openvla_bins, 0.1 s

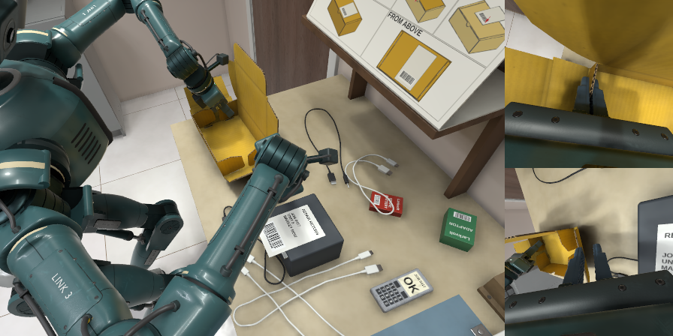R 52 6 671, 5 7 100, 40 91 -9, 16. L -69 -164 940, 47 42 77, 42 66 -62, 2. Base. Camera 624, -8 -65 -75

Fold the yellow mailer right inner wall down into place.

128 128 128 130 128 128 37 128 128 128 128 128 128 0 128 128 128
